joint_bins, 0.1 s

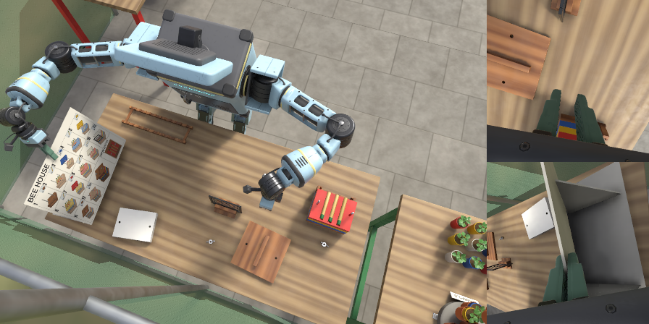R joints 118 72 -92 75 -60 78 4, 538 -469 287, 30 49 -82, 6 -87 -49, 3. L joints 136 72 -115 112 -82 87 -52, 422 394 224, 1 -1 -100, -100 0 -1, 20. Torso joints 471. Base. Camera 730 440 1540, -31 -14 -94, -32 95 -3

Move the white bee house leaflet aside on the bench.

128 128 128 128 128 127 128 0 128 128 128 128 128 128 128 46 128 128 128 128
